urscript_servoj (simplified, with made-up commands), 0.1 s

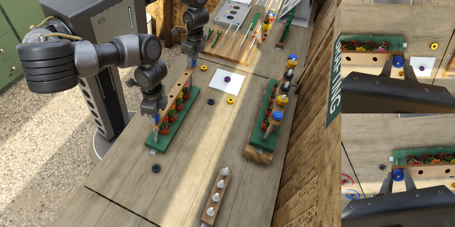R joints 118 24 -111 118 -70 18 161, 459 -171 186, 0 -1 -100, -37 93 0, 28. L joints 118 25 -106 133 -70 16 -163, 392 162 185, 0 0 -100, 0 100 0, 28. Torso joints 710. Camera 818 -540 847, -38 49 -78, 79 61 0
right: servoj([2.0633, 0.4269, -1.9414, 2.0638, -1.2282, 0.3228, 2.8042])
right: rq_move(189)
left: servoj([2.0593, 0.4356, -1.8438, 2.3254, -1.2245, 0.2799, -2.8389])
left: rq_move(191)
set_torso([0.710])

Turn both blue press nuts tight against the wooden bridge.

right: servoj([2.0597, 0.4279, -1.9380, 2.0678, -1.2258, 0.3130, 2.8596])
right: rq_move(255)
left: servoj([2.0593, 0.4360, -1.8439, 2.3248, -1.2247, 0.2803, -2.8950])
left: rq_move(254)
